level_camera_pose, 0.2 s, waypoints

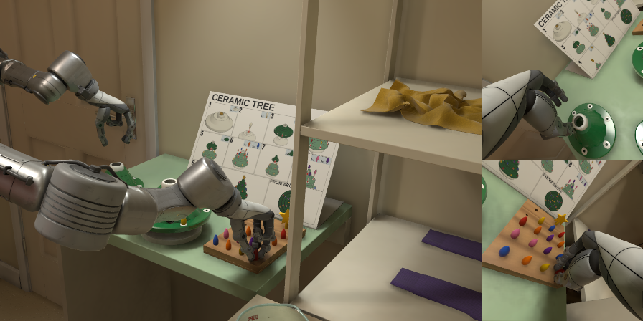R 45 616 1042, 17 98 -6, 77 -9 64, 4, tips 17 39 135, 26 58 136, 7 59 135, -11 44 66. L -335 503 1439, 0 100 0, -82 0 -57, 43, tips 14 -21 134, 26 -80 136, 7 -80 135, -11 -43 71. Base. Camera 655, 1 36 93, 100 -2 0
R511654510517598494577491564004t500500500i500500500m500500500r500500500 L416626610500600500418500443043t500500500i500500500m500500500r500500500 B500500500

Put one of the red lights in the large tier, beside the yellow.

R511648511517598493577491563000t500507497i498495498m500497499r500501497 Li500499499
